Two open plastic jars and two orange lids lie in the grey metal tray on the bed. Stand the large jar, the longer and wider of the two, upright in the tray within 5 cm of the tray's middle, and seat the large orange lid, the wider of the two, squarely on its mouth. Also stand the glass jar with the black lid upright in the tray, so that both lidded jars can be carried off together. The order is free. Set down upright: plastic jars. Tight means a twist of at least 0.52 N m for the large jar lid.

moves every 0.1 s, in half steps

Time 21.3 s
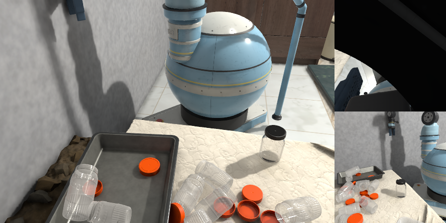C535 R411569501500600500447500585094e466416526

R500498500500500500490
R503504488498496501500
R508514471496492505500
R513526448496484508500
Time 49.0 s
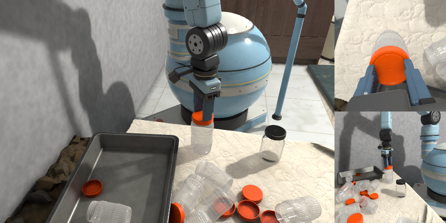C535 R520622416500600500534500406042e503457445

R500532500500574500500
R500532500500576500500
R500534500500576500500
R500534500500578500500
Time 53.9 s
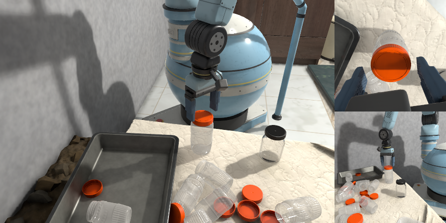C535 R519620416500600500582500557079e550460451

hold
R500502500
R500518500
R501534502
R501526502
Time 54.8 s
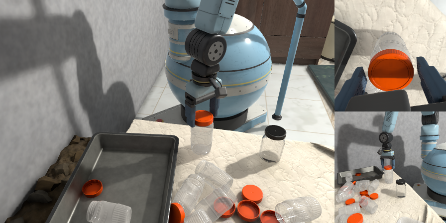C535 R519626416500600500582500557077e548464447

R500498500500500500460
R501498502500500500460
R501498502500500500490
R500498500500500500490
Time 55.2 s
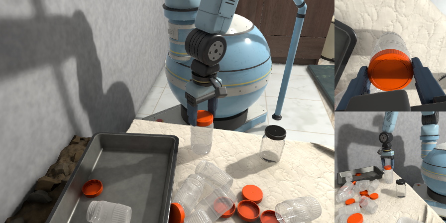C535 R519626416500600500582500557065e548464447

R500494500500500500490
R500478500
R500456500
R500428500
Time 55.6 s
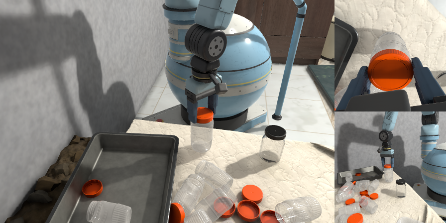C535 R519622416500600500582500557065e549461450

R495408496
R482412486500492500500e518454547
R464432475500482500500
R447460463500472500500
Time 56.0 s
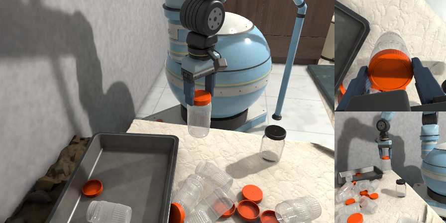C535 R515605413500600499579500562065e552451459

R436482455500466500500
R430496450500464500500
R429500449500462500500
R427500447498462501500
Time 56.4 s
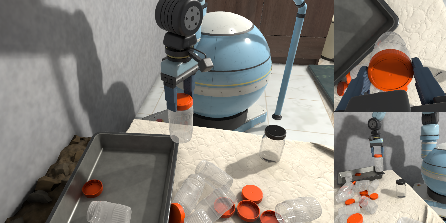C535 R501603403500600500559500580065e540453453

R427500447498462501500
R426500448500462500500
R426500448500464500500
R429498449497464500500e444526472
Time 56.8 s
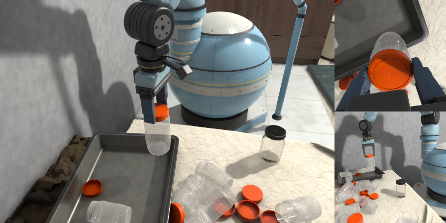C535 R485603392500600500535500594065e527457446

R427500450498462501500e445528474
R426500448500462500500e441530475
R429502449500464500500
R439512456500466500500
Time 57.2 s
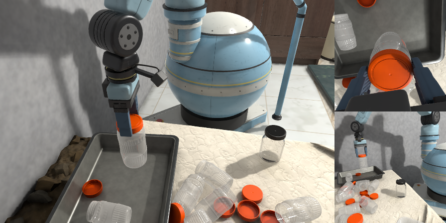C535 R469604381500600500507500600065e515464441

R448526464498468501500
R465552477498480501500
R482570486
R494572495
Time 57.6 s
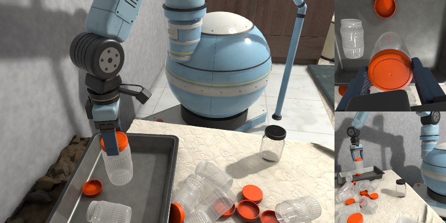C535 R461615375500600500492500600065e506474435

R499560498
R500540500
R501524502
R501508502
